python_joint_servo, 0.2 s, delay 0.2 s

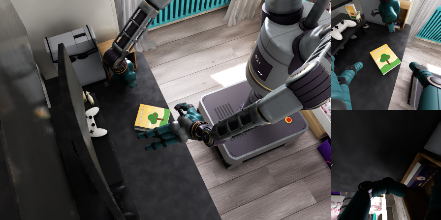R joints 15 82 18 51 126 -68 -83, 795 -269 27, -21 -16 -97, 26 -96 10, 102, tips 0 34 167, 37 164 206, 0 164 206, -37 164 206. L joints 19 53 2 104 -116 -30 122, 720 90 184, 27 -68 -68, -93 -37 0, 165, tips 0 98 232, 37 -164 206, 0 -95 235, -37 -164 206. Torso joints 222. Camera 1003 683 1602, -18 -41 -90, -92 39 2
right.servo_j([0.258, 1.424, 0.321, 0.898, 2.200, -1.191, -1.442])
right.gripper.move(0.102)
right.move_thumb(0.000, 0.034, 0.167)
right.move_index(0.037, 0.164, 0.206)
right.move_middle(0.000, 0.164, 0.206)
right.move_ring(-0.037, 0.164, 0.206)
left.servo_j([0.334, 0.918, 0.037, 1.821, -2.032, -0.518, 2.135])
left.gripper.move(0.165)
left.move_thumb(0.000, 0.098, 0.232)
left.move_index(0.037, -0.164, 0.206)
left.move_middle(0.000, -0.095, 0.235)
left.move_ring(-0.037, -0.164, 0.206)
torso.move(0.222)

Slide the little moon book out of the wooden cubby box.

right.servo_j([0.265, 1.454, 0.314, 0.865, 2.187, -1.183, -1.451])
left.servo_j([0.332, 0.919, 0.036, 1.820, -2.034, -0.520, 2.137])
left.move_thumb(0.000, 0.099, 0.232)
left.move_index(0.037, -0.163, 0.207)
left.move_middle(0.000, -0.096, 0.234)
left.move_ring(-0.037, -0.164, 0.207)
